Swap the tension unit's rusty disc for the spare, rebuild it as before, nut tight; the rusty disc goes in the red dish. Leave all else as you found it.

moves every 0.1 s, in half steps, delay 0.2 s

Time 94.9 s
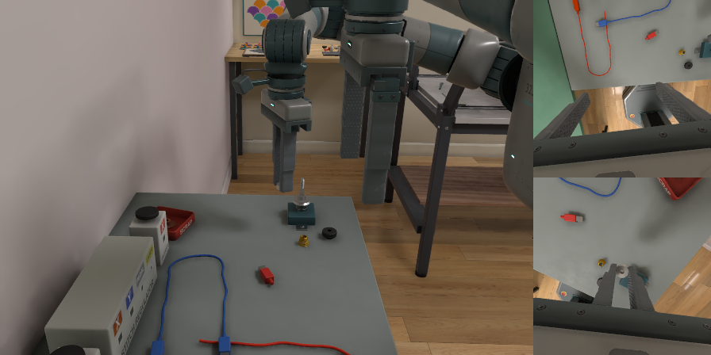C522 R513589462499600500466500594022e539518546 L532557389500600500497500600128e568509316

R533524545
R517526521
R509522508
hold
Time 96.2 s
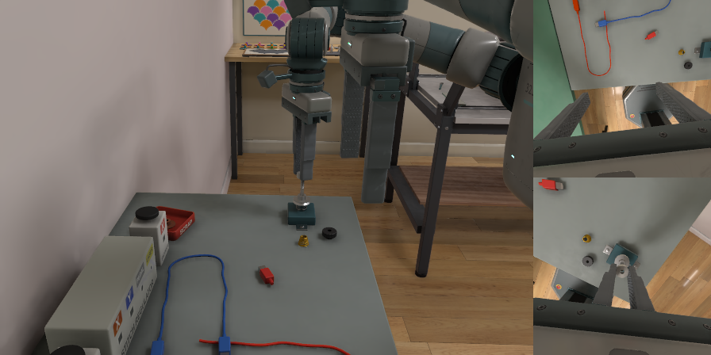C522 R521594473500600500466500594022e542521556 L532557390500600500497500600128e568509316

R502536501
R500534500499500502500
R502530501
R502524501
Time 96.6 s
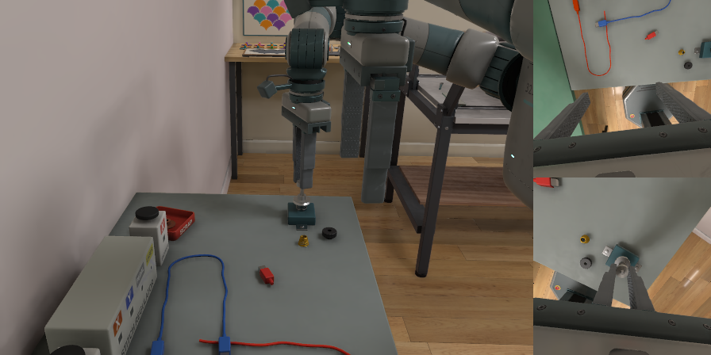C522 R521599473500600500466500594022e541524555 L532557390500600500497500600128e568509316

R502514501
hold
hold
R502500501500500500513
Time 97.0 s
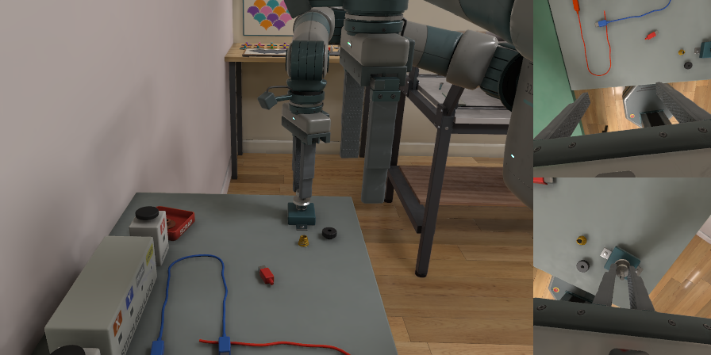C522 R521603473500600500466500594022e541526556 L532557390500600500497500600128e568509316

hold
hold
hold
R503496499
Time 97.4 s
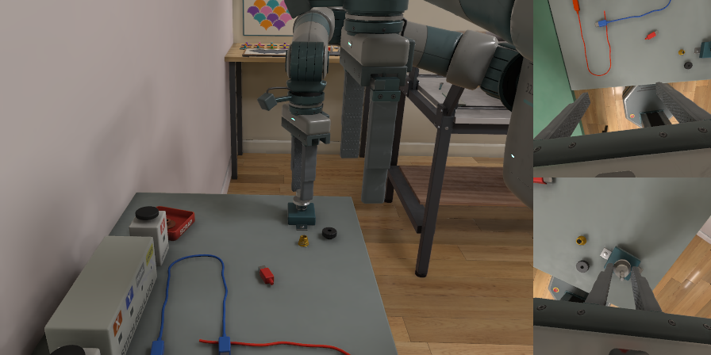C522 R521603473500600500466500594035e541526556 L531557390500600500497500600128e568509316

R503488499
R503476499
R502452501
R501434498500500500503
R501432479
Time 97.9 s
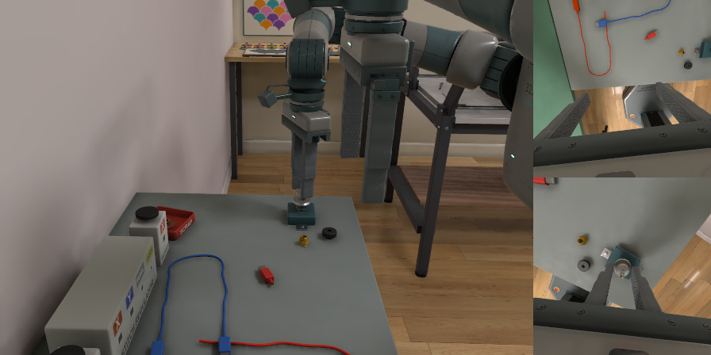C522 R521600473500600500466500594035e541524556 L531557390500600500497500600128e568509316

R501446455e489464455
R499474421
R497500395
R497534388
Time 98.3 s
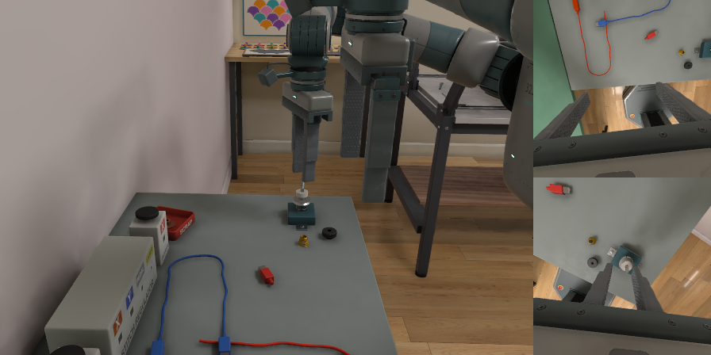C522 R521591467500600500466500594038e540518550 L532557390500600500497500600128e568509316

R499560399
R500580431e469544430
R500584460e478546457
R502570482
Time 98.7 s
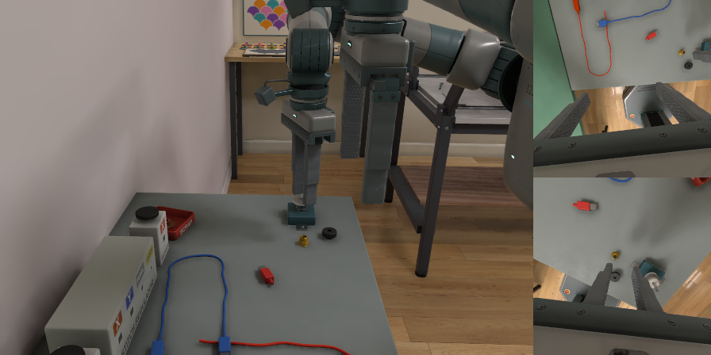C522 R520599449500600501466500594038e533522533 L531557389500600500497500600128e568509316

R503550495
R503526499
hold
hold
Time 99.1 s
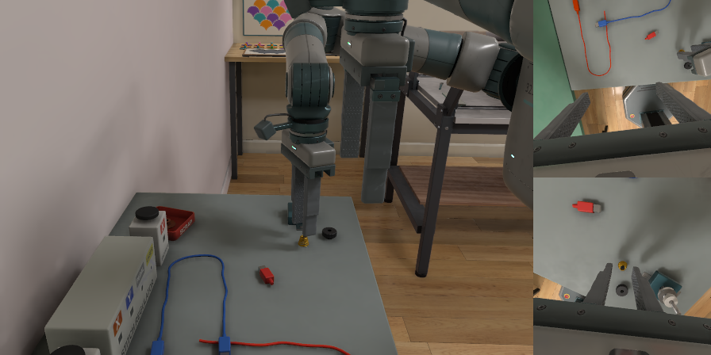C522 R520609447500600500466500594038e531528530 L532557390500600500497500600128e568509316

hold
R502508504
R502518504
R502530504
R501532503
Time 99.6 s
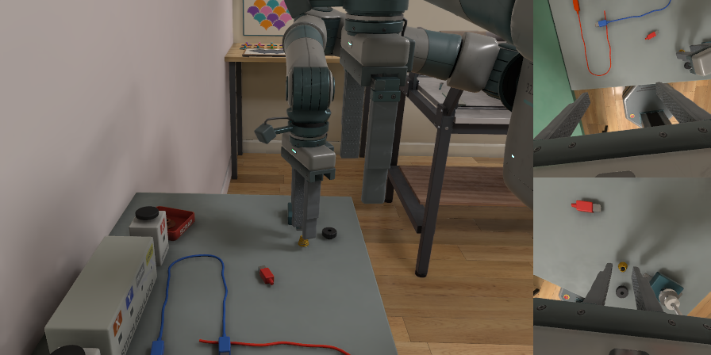C522 R520611447500600500466500594038e531529530 L532557389500600500497500600128e568509316

R501532503
R501526503
hold
R503506502
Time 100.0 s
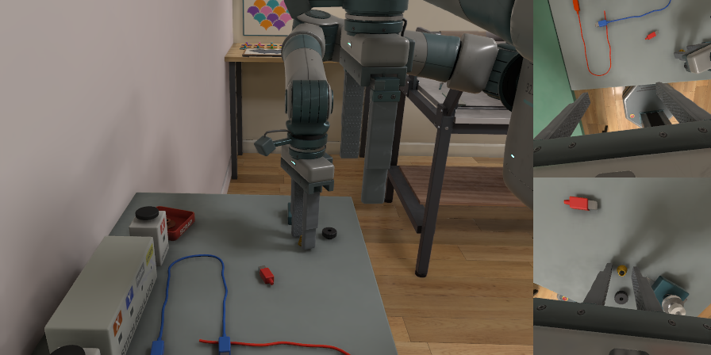C522 R520616447500600500466500594038e531532530 L532557389500600500497500600128e568509316

R503502502500500500477
hold
hold
hold
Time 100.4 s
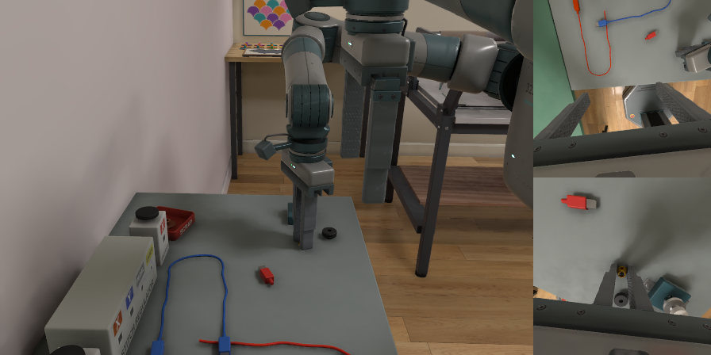C522 R520617447500600500466500594019e531533530 L532557389500600500497500600128e568509316

R502500501
R502488501
R502470501
R502438501
R502412504
R503388514e516436515
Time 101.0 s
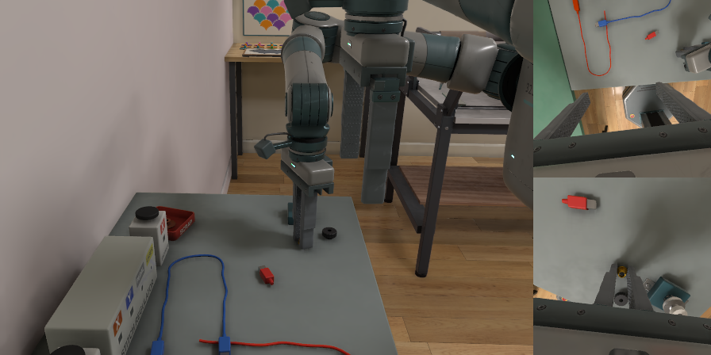C522 R520615447500600500466500594020e531531530 L531557390500600500497500600128e568509316

R503380528e523428527
R503392562
R505418591
R507454614
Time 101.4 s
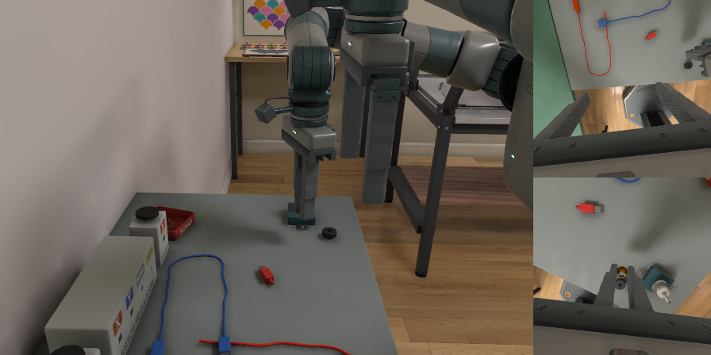C522 R520596450500600500466500594019e535519535 L532557389500600500497500600128e568509316

R507482617
R506508590
R504522560
R503526528
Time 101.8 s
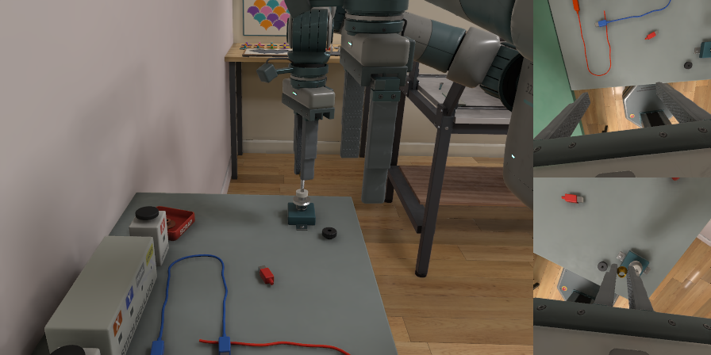C522 R521589468500600499466501594020e541518553 L532557390500600500497500600128e568509316

R502520511e502508508
hold
hold
hold
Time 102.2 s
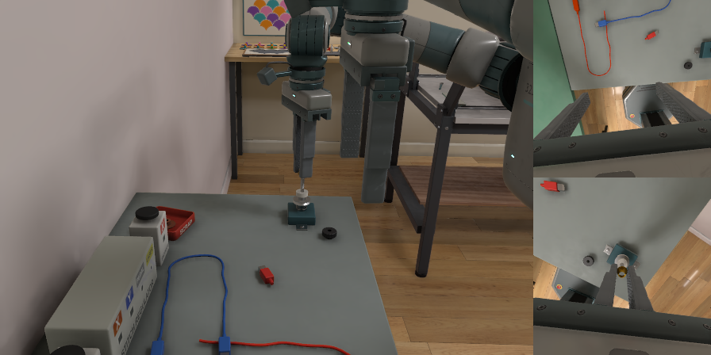C522 R521593473500600500466500594020e542520556 L531557390500600500497500600128e568509316

hold
R500502500
R500506500
R500512500
R501516498
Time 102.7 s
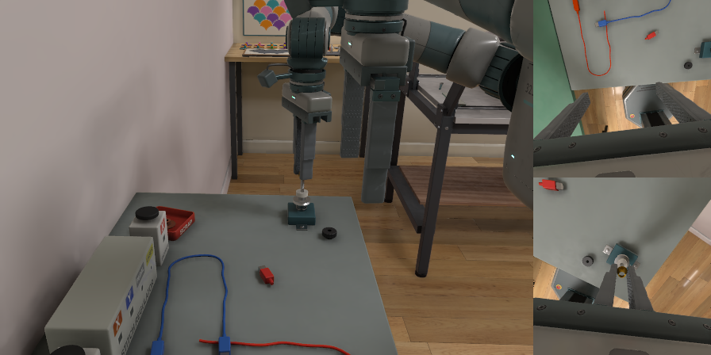C522 R521593473500600500466500594020e542520556 L532557390500600500497500600128e568509316

R503528499
R503538499
R503538502
R502528501
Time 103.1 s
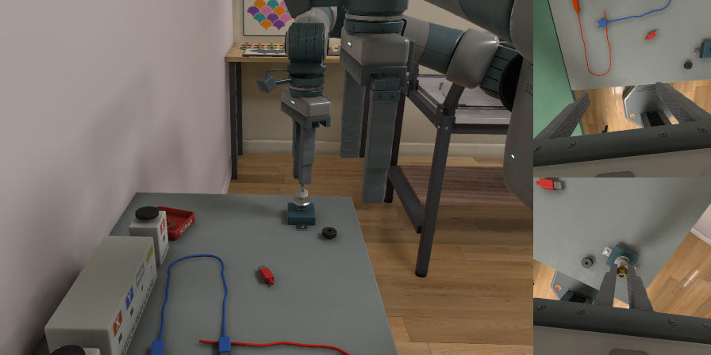C522 R521597473500600500466500594020e541523555 L532557390500600500497500600128e568509316

R502514501
hold
hold
hold
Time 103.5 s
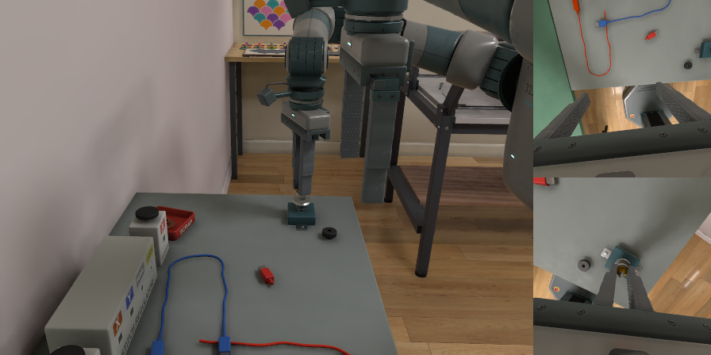C522 R521601473500600500466500594020e541525555 L532557390500600500497500600128e568509316

R502500501500500500513
hold
hold
hold
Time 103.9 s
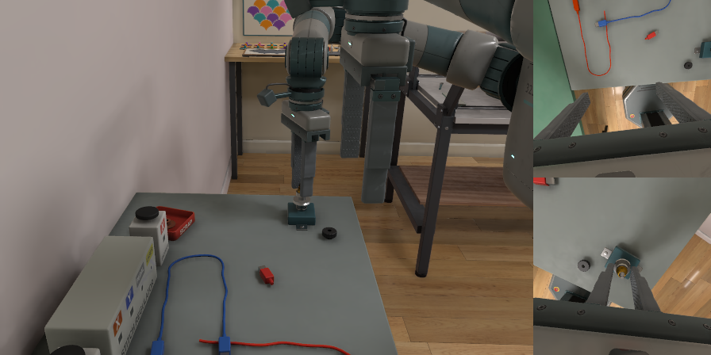C522 R521602473500600500466500594033e541525555 L532557390500600500497500600128e568509316

R502496501
R502488501
R502478501
R502460501
R504446498500500500511
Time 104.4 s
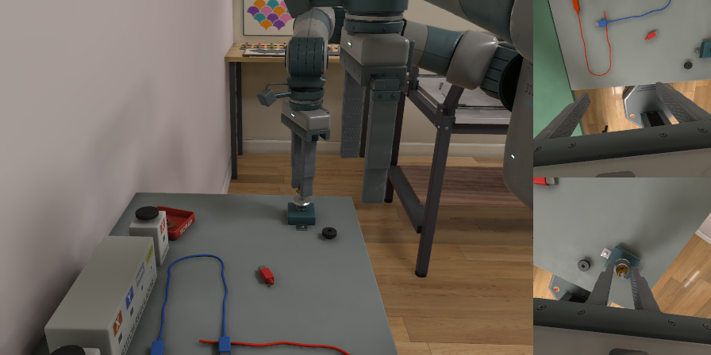C522 R521600473500600500466500594033e541525555 L532557390500600500497500600128e568509316

R513444484e503462485
R524452463e495464471
R542476436
R555500416
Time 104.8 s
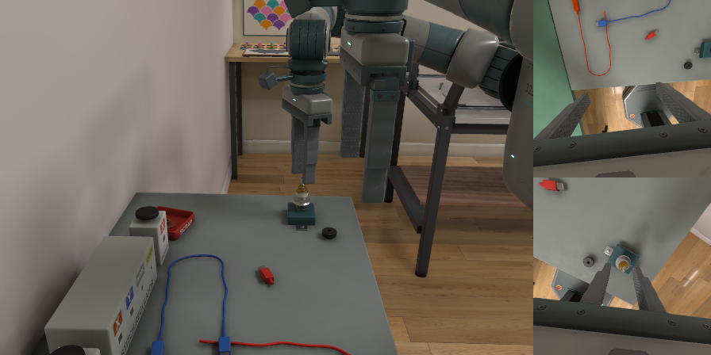C522 R522592471500600500466500594044e542519554 L532557390500600500497500600128e568509316

R557538416
R551566426
R535584454e471544453
R519584474e478548471
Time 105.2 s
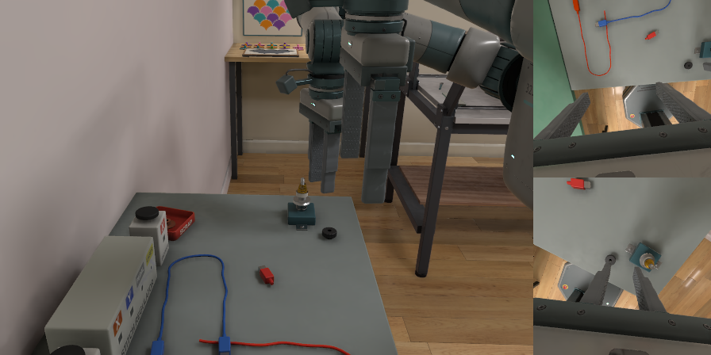C522 R531596457500600501466499594044e536519541 L532557389500600500497500600128e568509316

R507568493e487542491
R506548499e492532495
R502524501
hold
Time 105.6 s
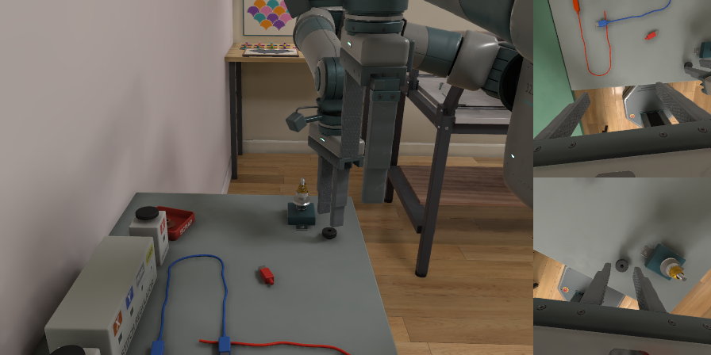C522 R533609454500600500466500594044e534526537 L531557390500600500497500600128e568509316

hold
hold
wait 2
R502510501
R502524501
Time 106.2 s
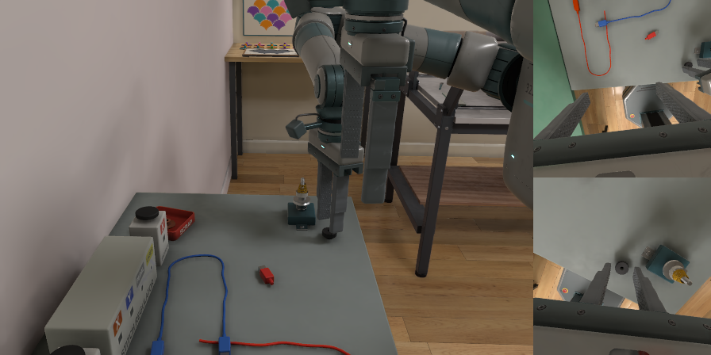C522 R533610454500600500466500594044e533527537 L532557390500600500497500600128e568509316

R502534501
R502532501
R502520501
hold
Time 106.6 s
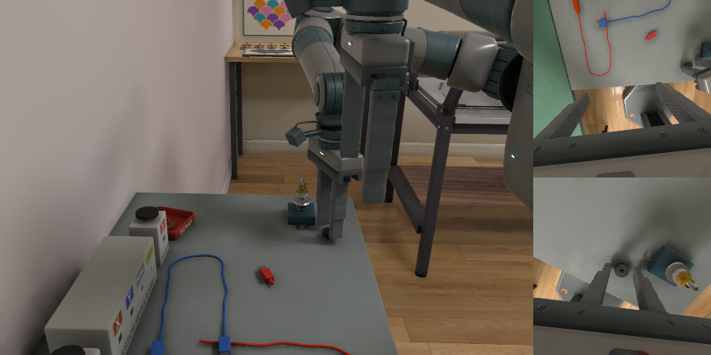C522 R533615454500600500466500594044e533530537 L531557390500600500497500600128e568509316

R502500501
R502498501499500502473
hold
hold
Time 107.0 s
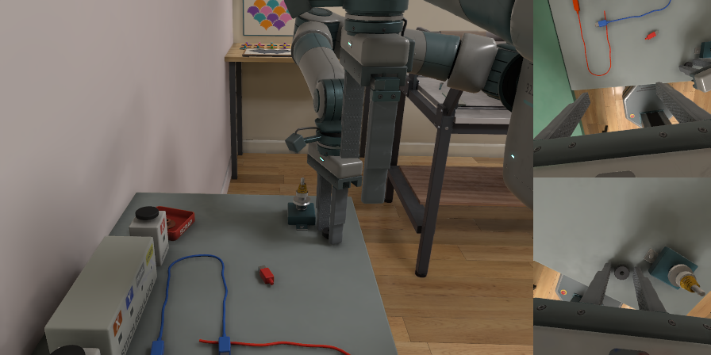C522 R533616454500600500466500594027e533531537 L532557390500600500497500600128e568509316

hold
R503496502
R502486501500494500500
R502470501500486500500
R502444501500476500500
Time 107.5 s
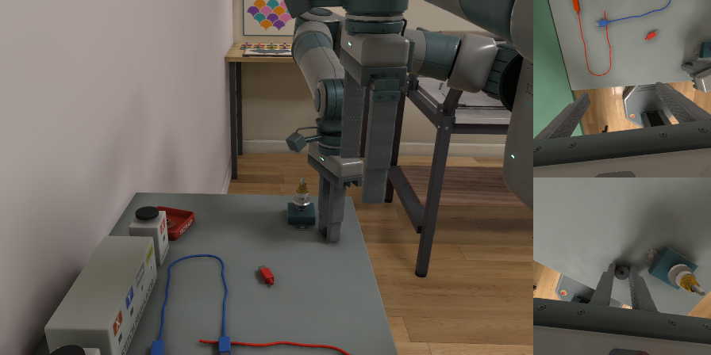C522 R533616454499600500466500594027e533531537 L532557390500600500497500600128e568509316

R501418503500470500500
R499396509500466500500e517440514
R491384518500464500500
R477394542500464500500
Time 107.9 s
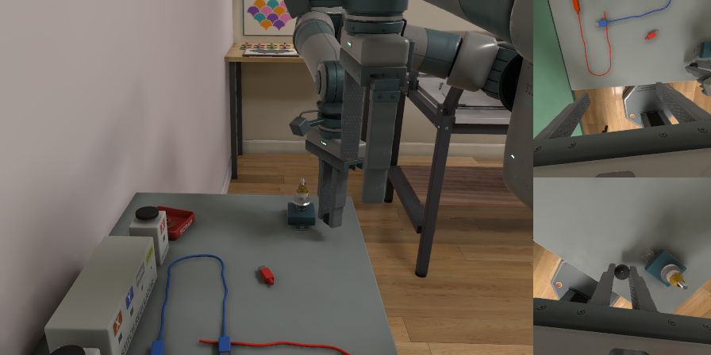C522 R533604454499600500451500587027e534524538 L532557390500600500497500600128e568509316

R461414568501464498500
R449448586501466498500
R447478589500466500500
R459506571500470500500
